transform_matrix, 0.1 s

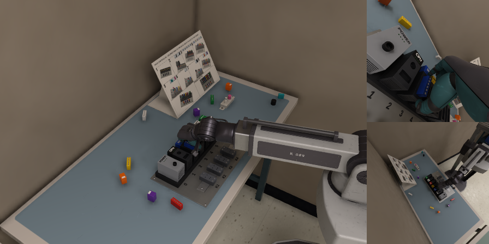R 643 -144 105, -12 -37 -92, 94 -34 1, 39, tips 14 7 122, 15 88 122, 6 33 79, -8 29 71, -18 31 63. Base. Camera 422 902 1142, 18 -74 -65, -97 -25 1
matrix: 0.315 0.942 -0.118 0.643 0.867 -0.337 -0.368 -0.144 -0.387 0.014 -0.922 0.105; gripper: 0.039; thumb: 0.014 0.007 0.122; index: 0.015 0.088 0.122; middle: 0.006 0.033 0.079; ring: -0.008 0.029 0.071; little: -0.018 0.031 0.063
base: 0.000 0.000 0.000

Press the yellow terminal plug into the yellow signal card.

matrix: 0.316 0.942 -0.118 0.645 0.867 -0.337 -0.368 -0.144 -0.387 0.014 -0.922 0.110; gripper: 0.040; thumb: 0.014 0.006 0.122; middle: 0.006 0.035 0.085; ring: -0.008 0.030 0.074; little: -0.018 0.031 0.068
